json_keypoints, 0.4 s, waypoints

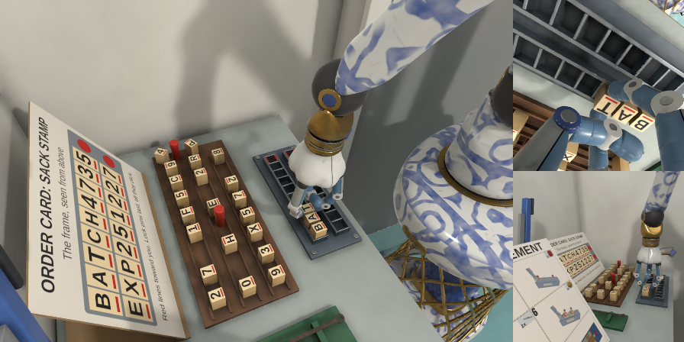R 368 -100 43, 6 -4 -100, 2 100 -3, 29, tips 0 29 102, 17 10 147, -17 10 147. Base. Camera 627 233 568, -29 -62 -73, -91 42 1
{"arm": {"points": [361.2, -95.7, 162.9, 368.0, -124.5, 44.0, 368.9, -75.4, 42.3], "thumb": [0.0, 28.7, 102.4], "index": [16.5, 9.9, 146.6], "middle": [-17.3, 9.6, 147.4]}, "base": [0.0, 0.0, 0.000]}

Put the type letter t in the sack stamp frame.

{"arm": {"points": [361.2, -95.6, 162.6, 368.0, -131.3, 44.0, 369.1, -68.5, 41.8], "thumb": [0.0, 28.2, 101.9], "index": [24.8, 14.5, 146.6], "middle": [-25.6, 14.3, 147.4]}, "base": [0.1, -0.1, 0.000]}
